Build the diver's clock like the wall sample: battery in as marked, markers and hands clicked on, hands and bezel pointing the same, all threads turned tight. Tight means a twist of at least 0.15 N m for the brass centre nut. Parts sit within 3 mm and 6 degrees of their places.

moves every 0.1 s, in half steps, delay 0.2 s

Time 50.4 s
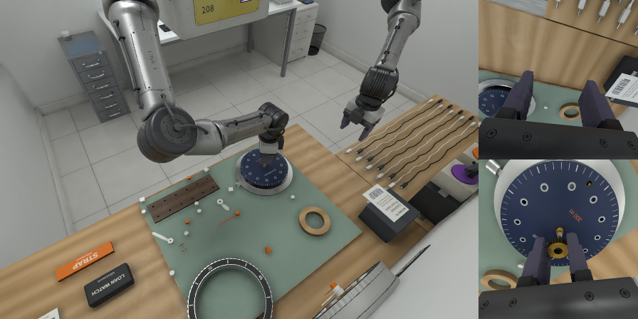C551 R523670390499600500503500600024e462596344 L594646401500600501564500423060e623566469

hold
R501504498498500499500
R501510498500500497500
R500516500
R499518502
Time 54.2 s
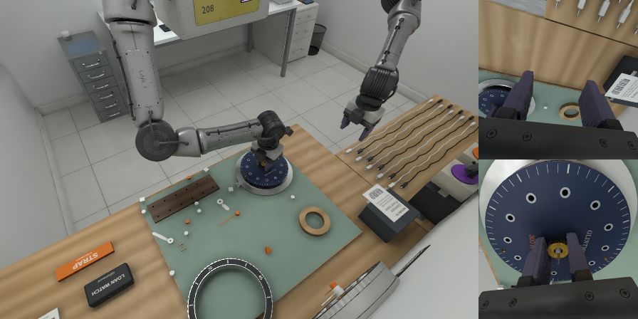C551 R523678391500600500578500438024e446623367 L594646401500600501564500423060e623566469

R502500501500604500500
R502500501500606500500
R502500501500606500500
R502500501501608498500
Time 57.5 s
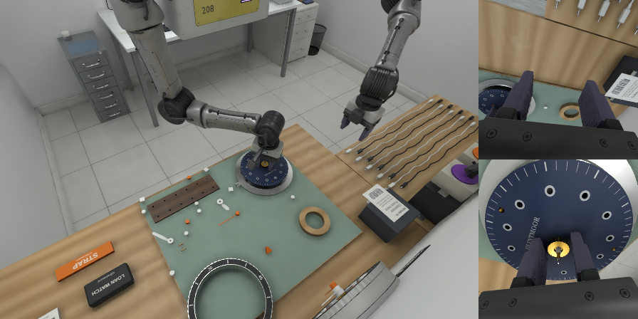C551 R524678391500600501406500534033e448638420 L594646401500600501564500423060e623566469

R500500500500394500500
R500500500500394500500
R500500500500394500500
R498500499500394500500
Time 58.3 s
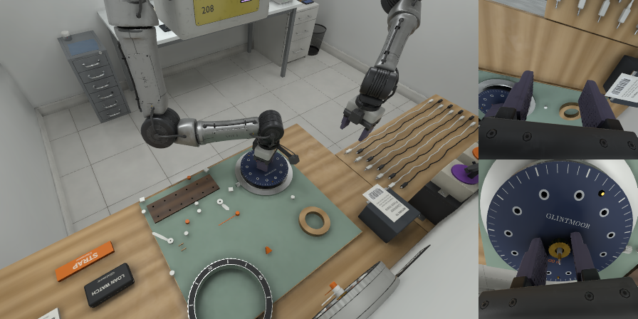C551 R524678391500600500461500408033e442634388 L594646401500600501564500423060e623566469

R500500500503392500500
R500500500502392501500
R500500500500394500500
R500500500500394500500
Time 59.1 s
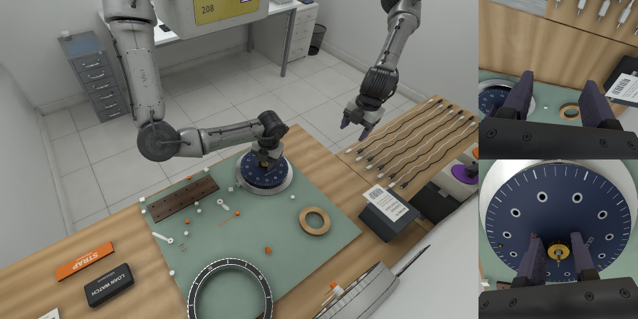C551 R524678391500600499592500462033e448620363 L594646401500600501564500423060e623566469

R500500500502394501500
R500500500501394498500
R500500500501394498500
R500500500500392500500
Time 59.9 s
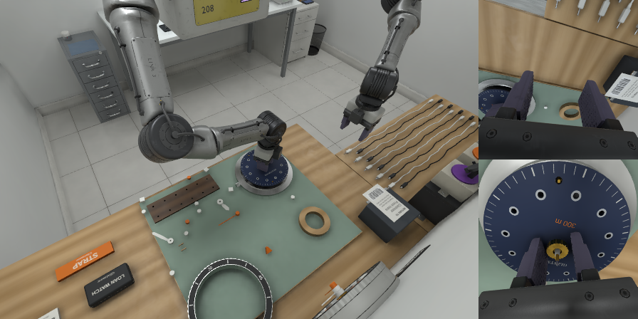C551 R524678391501600500538500592033e460604349 L594646401500600501564500423060e623566469

hold
hold
hold
hold
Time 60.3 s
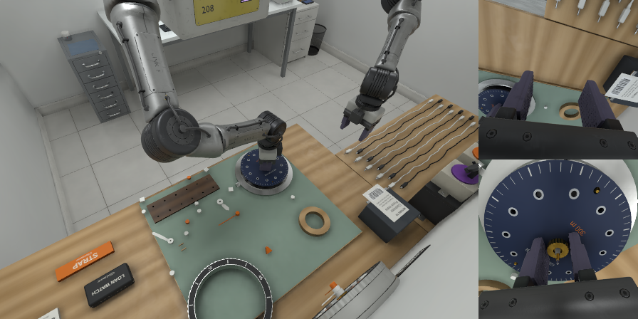C551 R524678391501600500501500600025e463600346 L594646401500600501564500423060e623566469

hold
hold
R500500500500544500500
R500500500500588500500
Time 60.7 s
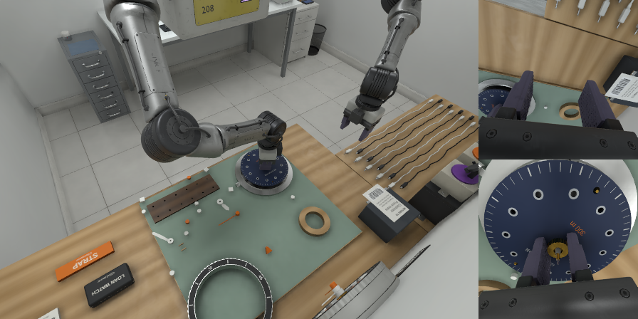C551 R524678391501600500501500600025e463600346 L594646401500600501564500423060e623566469

R499500502500606500500
R500500503500606500500
R500500500500606500500
R500500503502608501500
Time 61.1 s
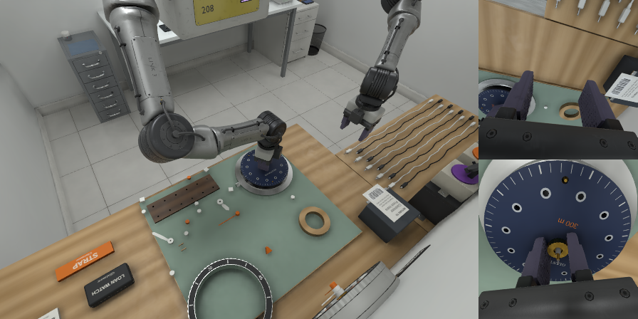C551 R524678391501600499550500587025e459605349 L594646401500600501564500423060e623566469

R500500503502608501500
R500500503500606500500
R500500503500606500500
R500500503501606498500
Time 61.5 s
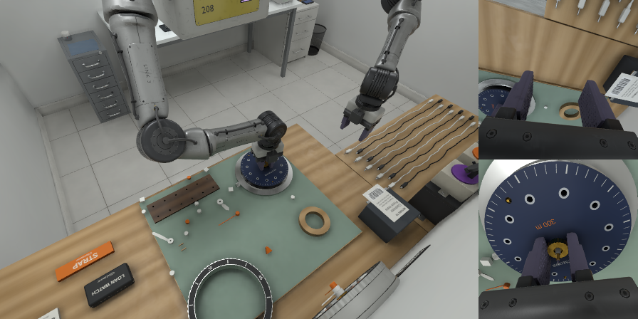C551 R524678391499600499597501526025e453614356 L594646401500600501564500423060e623566469

R503500502501606498500
R503500502500606500500
R503500502500608500500
R503500502500608500500
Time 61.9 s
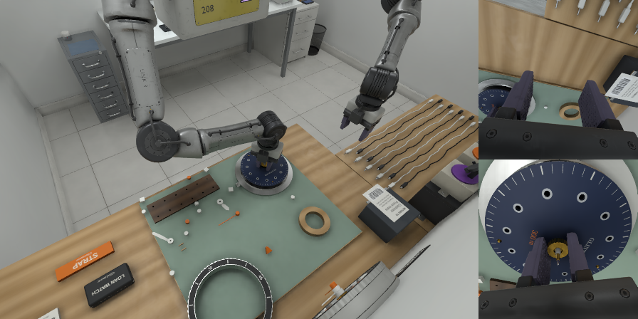C551 R523678391500600500587500451025e447621364 L594646401500600501564500423060e623566469

R503500502501606498500
R503500502501606498500
R503500502500606500500
R503500502500606500500
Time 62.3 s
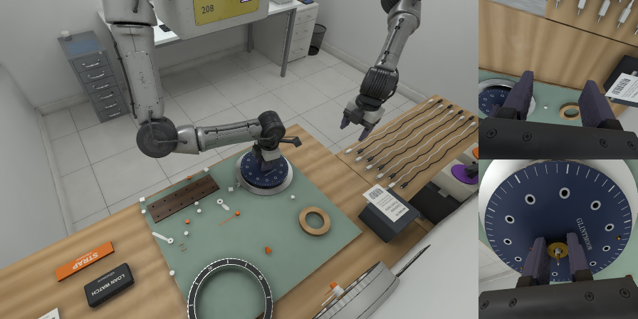C551 R523678391499600500526500403025e444628376 L594646401500600501564500423060e623566469

R503500502500606500500
R503500502500608500500
R503500502500608500500
R503500502498606499500
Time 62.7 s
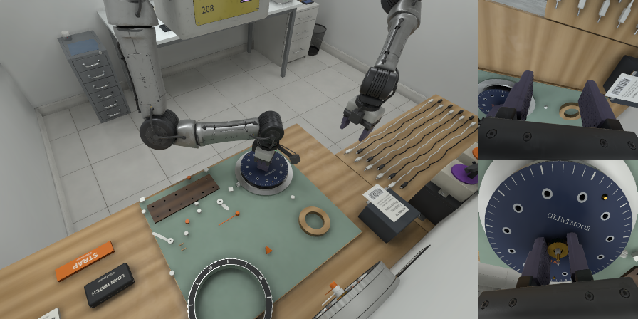C551 R523679391499600500451500413025e442634390 L594646401500600501564500423060e623566469

R503500502498606499500
R502500501501606498500e515508576
R502500501501606498500
R502500501500600500500
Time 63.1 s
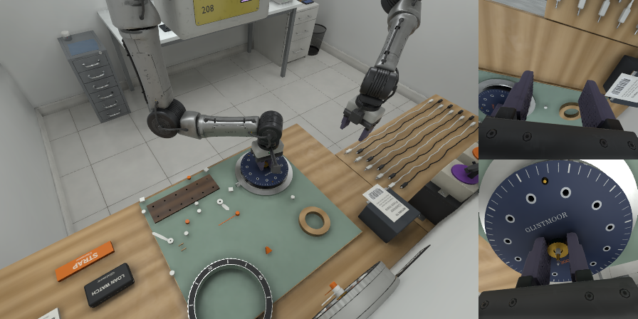C551 R523679391500600500404500474025e444637406 L594646401500600501564500423060e623566469

R502500501500564500500
R502500501500524500500
hold
hold
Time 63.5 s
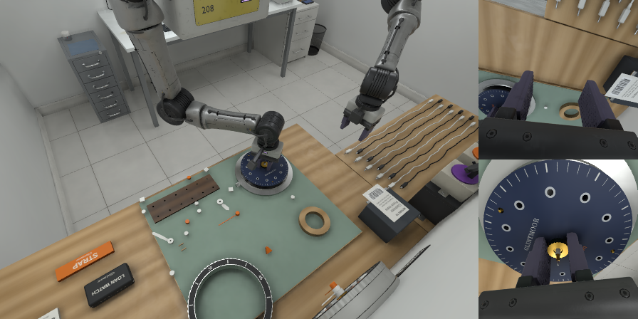C551 R523679391500600500407500536025e447638421 L594646401500600501564500423060e623566469

R502500501500498500510
R502500501500498500508
R502500501500500500500
hold
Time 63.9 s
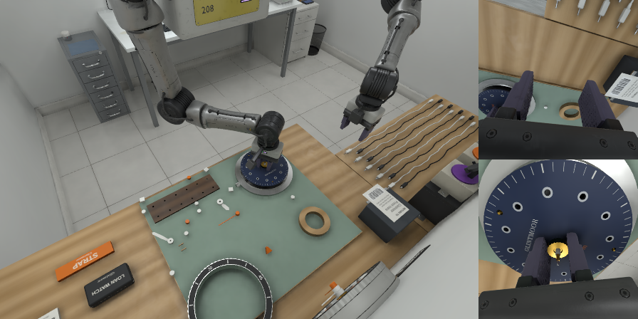C551 R523679391500600500408500540025e448638421 L594646401500600501564500423060e623566469

hold
hold
R500500500500492500500
R500498500500456500500e486502462
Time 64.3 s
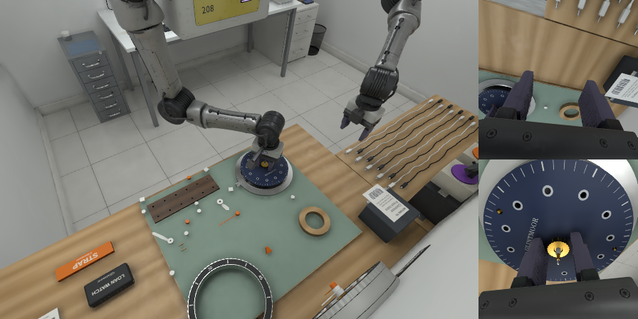C551 R524679391500600500408500540033e448638421 L594646401500600501564500423060e623566469

R500498497500416500500
R499500494500398500500
R500500500500394500500
R500500503500392500500
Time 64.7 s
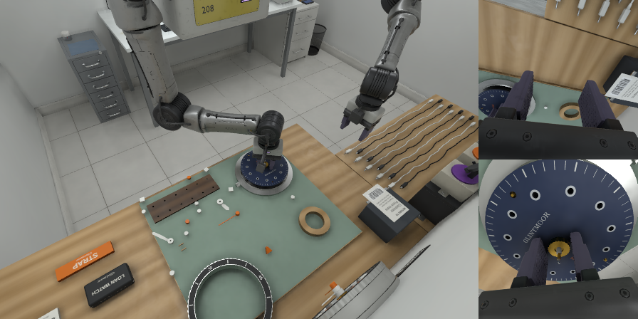C551 R524678391500600500400500500033e445638414 L594646401500600501564500423060e623566469

R500500500500394500500e488486416
R500500497502394501500
R500500497502394501500
R500500500503394500500
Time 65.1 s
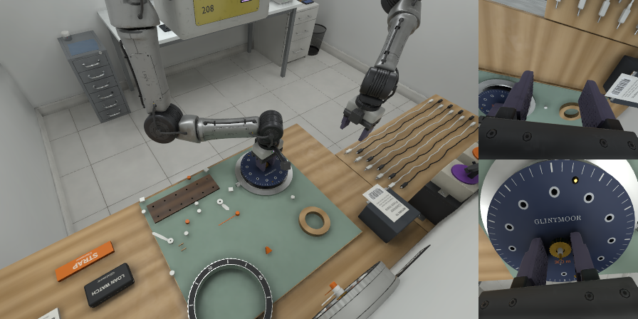C551 R524679391500600500429499429033e442636397 L594646401500600501564500423060e623566469

R500500500501394498500
R500500500500392500500
R500500500500394500500
R500500500500394500500
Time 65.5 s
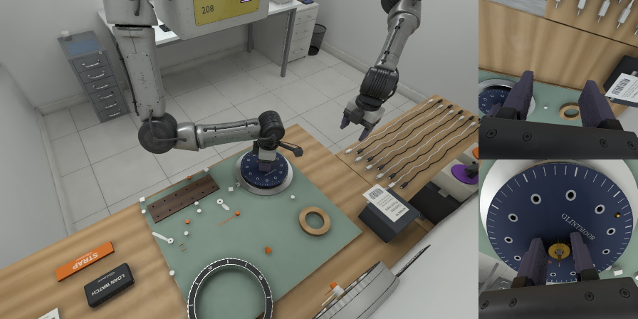C551 R524679391500600500490500400033e443631382 L594646401500600501564500423060e623566469

R498498499500394500500
R500498500502394501500
R500500500502394501500
R500500500500394500500
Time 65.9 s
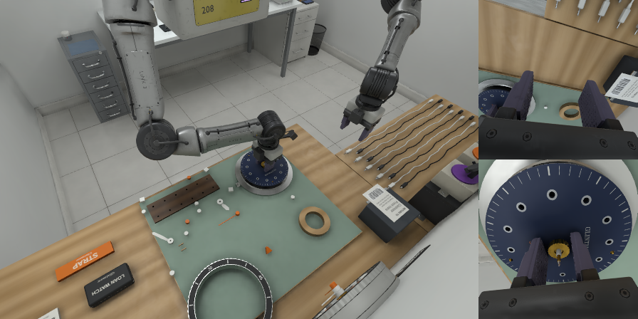C551 R524678391500600499571500429033e445625370 L594646401500600501564500423060e623566469

R500500500500392500500
R501500498502392501500
R501500498502394501500
R500498500501394498500
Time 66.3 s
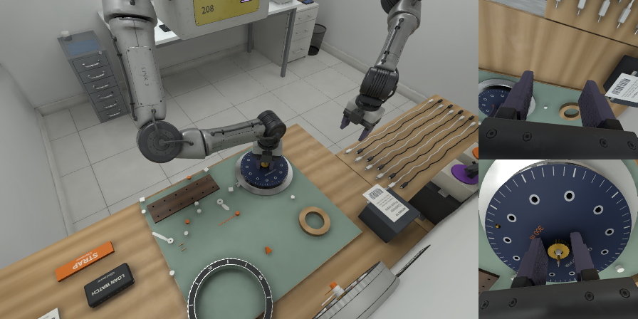C551 R524679391500600499600500501033e450617360 L594646401500600501564500423060e623566469

R500498503501394498500
R500500500500392500500
R503500500500392500500
R501500498500394500500
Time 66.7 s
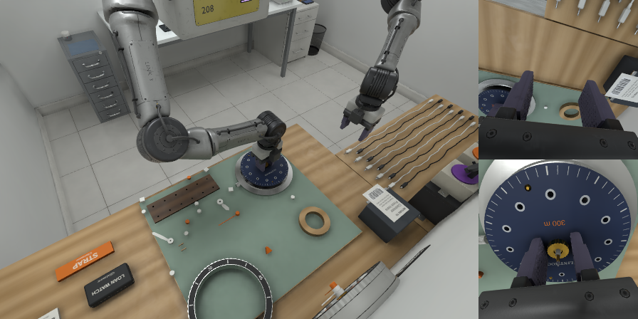C551 R524679391500600500571500571033e456609352 L594646401500600501564500423060e623566469

R500500500500402500467
R500498500500436500500
R500498500
hold
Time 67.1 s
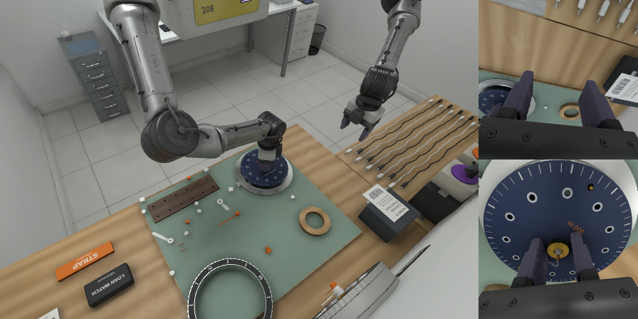C551 R524679391501600499511500599033e462601347 L594646401500600501564500423060e623566469

hold
hold
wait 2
R500500500502544501500
R500500500502586501500
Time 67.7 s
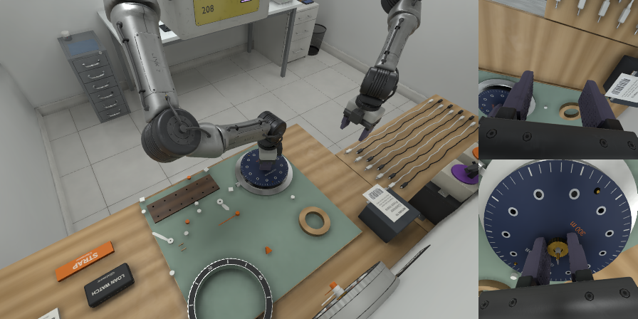C551 R524678391501600500501500600025e463600346 L594646401500600501564500423060e623566469

R499502502500606500500
R500502503500606500500
R500500503500606500500
R499500502500602500500
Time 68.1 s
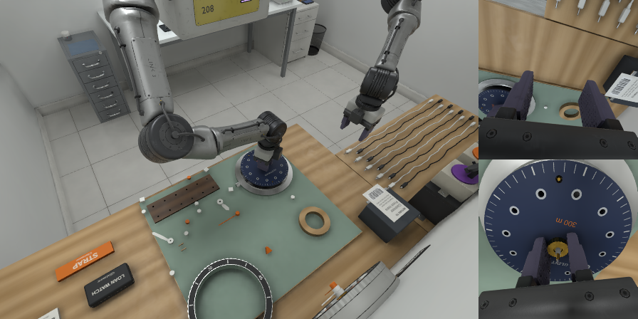C551 R524678391500600499549500587025e459605349 L594646401500600501564500423060e623566469

R499502502500578500500
R500500503500552500500
R500500503500538500500
R500500503501536498500
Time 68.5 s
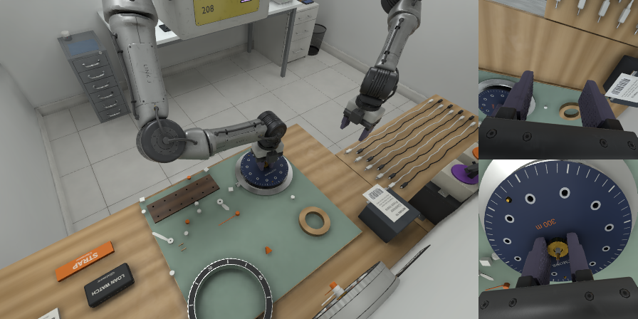C551 R524678391500600499595500531025e453612355 L594646401500600501564500423060e623566469

R500500503501534498500
R500500503500538500500
R500502503500564500500
R502502504500590500500
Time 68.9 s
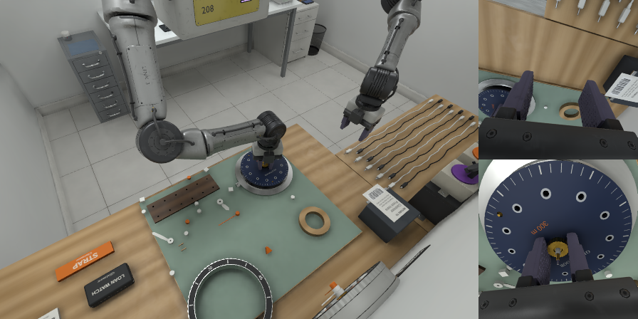C551 R523678391500600499600500505025e451615357 L594646401500600501564500423060e623566469

R502500504501604498500
R503500502501602498500
R503502502501578498500
R503502502500552500500
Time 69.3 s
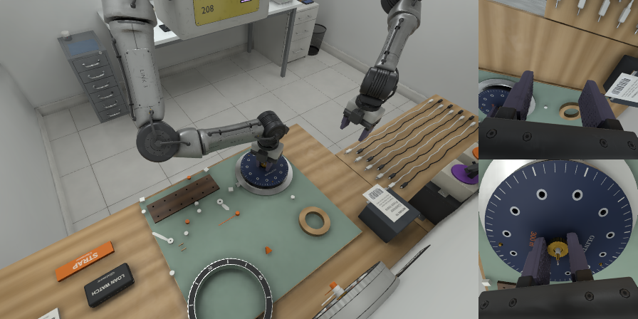C551 R523679391499600499587500452025e447621364 L594646401500600501564500423060e623566469

R503500502500538500500
R503500502500536500500
R503502502501536498500
R503502502501540498500
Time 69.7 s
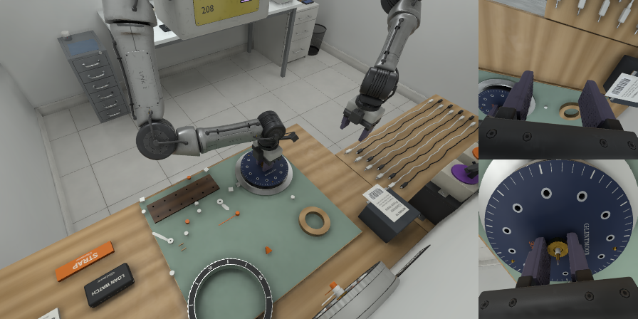C551 R523679391499600500554500416025e445625370 L594646401500600501564500423060e623566469

R503500502500562500500
R504500501500588500500
R503502502498604499500
R503502502500608497500
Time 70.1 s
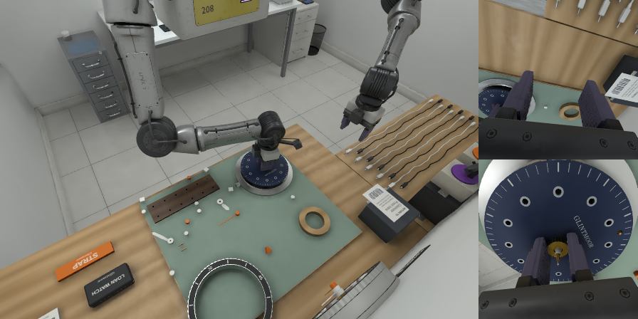C551 R523679391499600500518500402025e444628376 L594646401500600501564500423060e623566469

R503500502501606498500
R503500502500606500500
R504500501500608500500
R504500501500608500500e508514573
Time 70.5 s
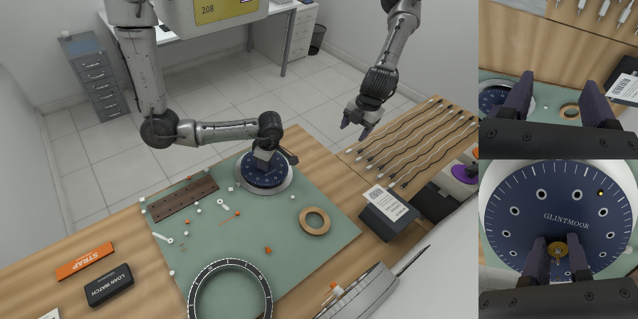C551 R523679391500600501443500418025e442634389 L594646401500600501564500423060e623566469

R503500500500606500500
R503500500500606500500
R503500500498606499500
R502500501498600499500
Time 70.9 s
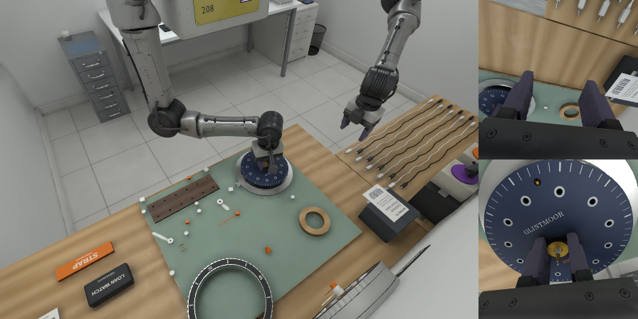C551 R524679391500600501402500482025e443637405 L594646401500600501564500423060e623566469

R500500500500564500500
R500500500500524500500
hold
hold
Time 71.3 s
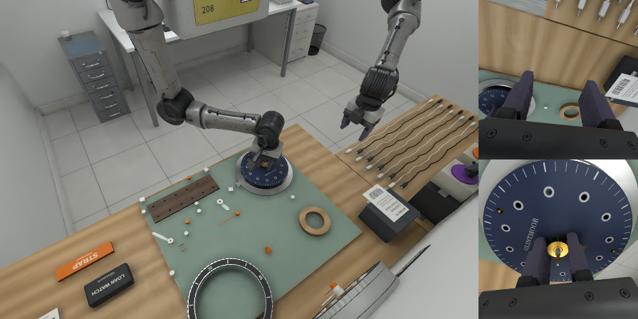C551 R524679391500600500408500539025e447638420 L594646401500600501564500423060e623566469

hold
R502500501500500500510
R502500501500500500508
hold
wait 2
